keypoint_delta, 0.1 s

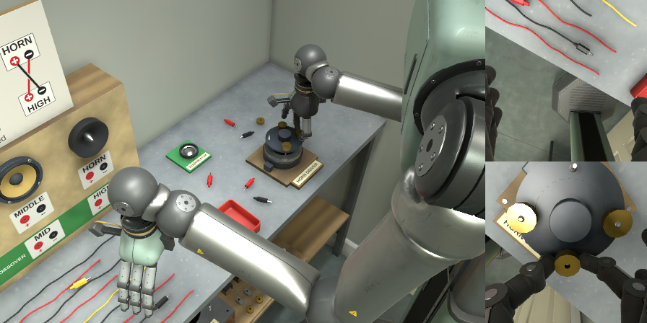R 169 890 969, 0 100 1, -21 -1 98, 20, tips 0 -19 144, 23 78 145, 0 19 146, -23 78 145. L -160 800 478, 0 100 0, 25 0 97, 126, tips 0 76 145, 23 -74 147, 0 -74 147, -23 -74 147. Base. Camera 1001, 1 72 69, 100 -1 0

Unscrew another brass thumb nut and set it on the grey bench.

R500499500508499517497500481t500509497i500501500m500485495 L500500500500500500500500500 B500500500
